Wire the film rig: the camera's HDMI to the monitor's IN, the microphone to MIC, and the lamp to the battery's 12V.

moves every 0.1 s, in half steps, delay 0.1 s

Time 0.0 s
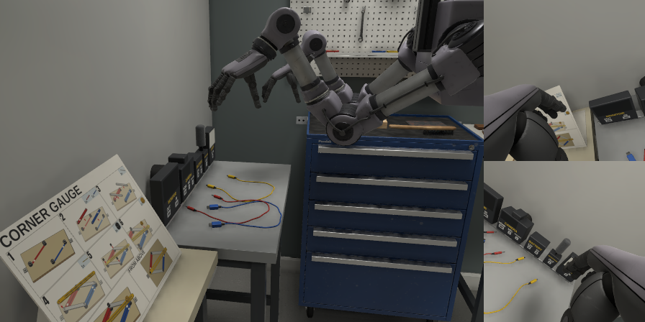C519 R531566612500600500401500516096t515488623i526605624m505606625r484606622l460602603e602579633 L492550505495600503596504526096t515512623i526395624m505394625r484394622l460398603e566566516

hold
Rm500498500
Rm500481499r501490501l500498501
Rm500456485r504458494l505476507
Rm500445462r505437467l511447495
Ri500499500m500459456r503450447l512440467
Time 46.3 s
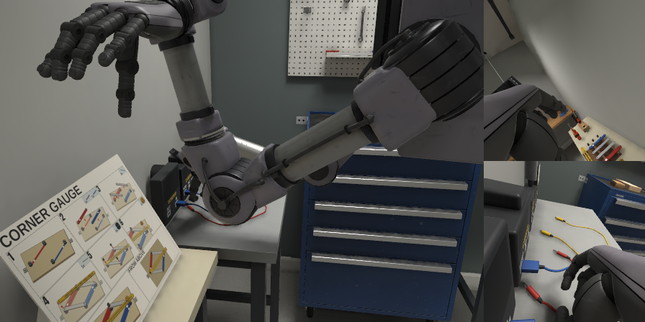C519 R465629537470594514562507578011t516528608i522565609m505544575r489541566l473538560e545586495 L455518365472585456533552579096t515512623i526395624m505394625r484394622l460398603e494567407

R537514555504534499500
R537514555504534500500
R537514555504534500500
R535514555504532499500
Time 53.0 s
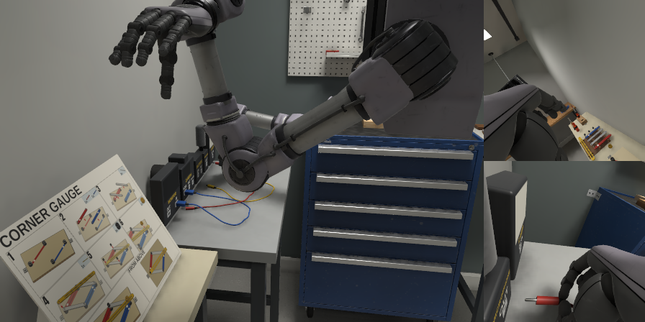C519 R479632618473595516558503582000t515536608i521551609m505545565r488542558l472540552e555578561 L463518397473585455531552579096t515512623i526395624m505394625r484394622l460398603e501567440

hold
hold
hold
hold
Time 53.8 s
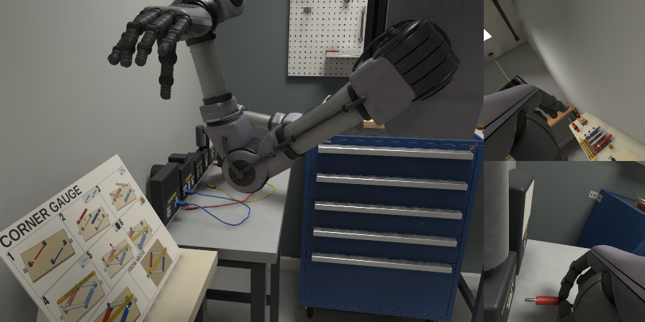C519 R476632618477596514555501583000t515536608i521551609m505545565r488542558l472540552e550574561 L462518397473585455531552579096t515512623i526395624m505394625r484394622l460398603e500567440

R490500503
R490500503
R488498502
R490498501
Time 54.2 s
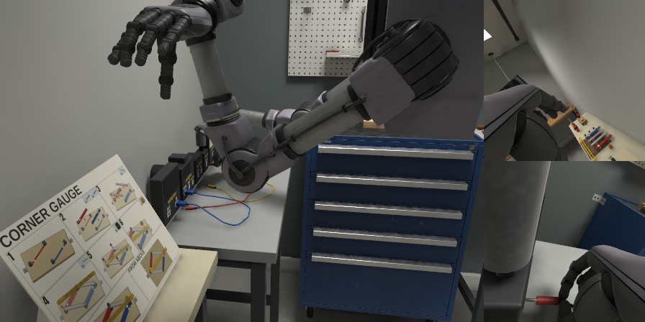C519 R473632619477596514555500584000t514536608i521551609m505545565r488542558l472540552e547571561 L462518397473585455531552579096t515512623i526395624m505394625r484394622l460398603e500567440

R488498500
R486496500t502506497i500495497
R486496498t503507497i500494496m500500499r500501499l500500499
Rt503507497i499493496
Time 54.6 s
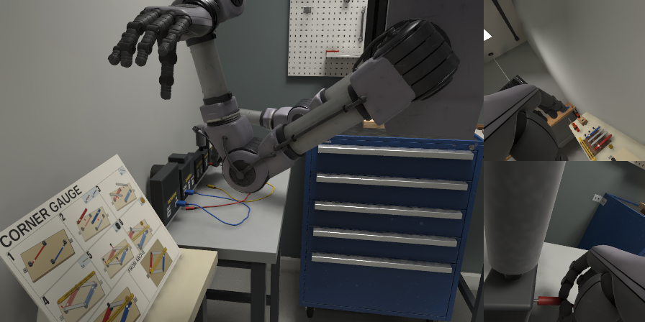C519 R472632619478596514555500584000t513537608i521551610m505545565r488542558l472540552e545570561 L463519397473585455531552579096t515512623i526395624m505394625r484394622l460398603e500567440

Rt503508496i499492495
Rt503509496i499491495m500500499r500500499
hold
Rt504511495i499489493
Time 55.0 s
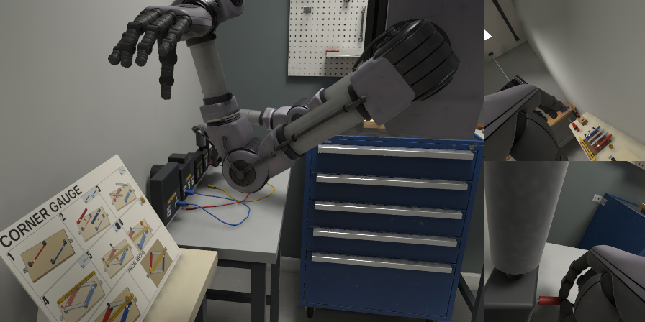C519 R472632619478596514555500583000t513537608i521552610m505545563r488543556l472540551e544570561 L463519397473585455531552579096t515512623i526395624m505394625r484394622l460398603e500567440

R488496499t506517491i499483488m500500501r500500501
R484494498t506521487i498480484
R480492498m500501500r500501500
R476492495t506520487i498479483m500500499r500500499
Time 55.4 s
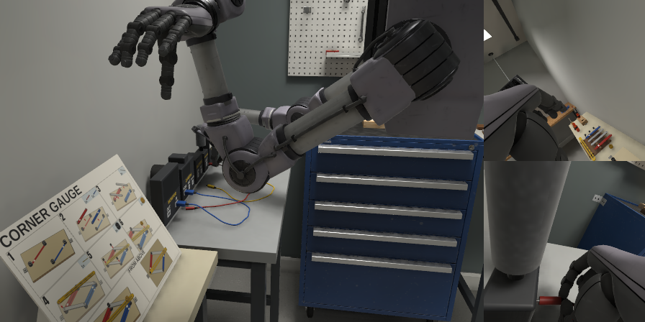C519 R472631619478596515555500583000t512540608i521552610m505545564r488543557l472540551e543568561 L463519397473585455531552579096t515512623i526395624m505394625r484394622l460398603e500567440

R478494495l500501500
R476494495
R474494495
R472492497
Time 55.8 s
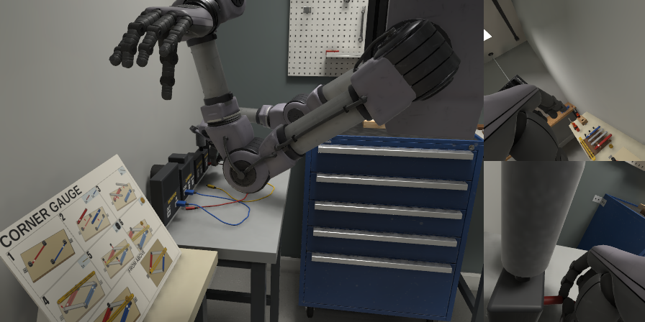C519 R471631620479597515556500583000t511541607i521552610m505545563r488543556l472540551e541566561 L463519397473585455531552579096t515512623i526395624m505394625r484394622l460398603e500567440

R472492495
hold
hold
R473490491
R469490490
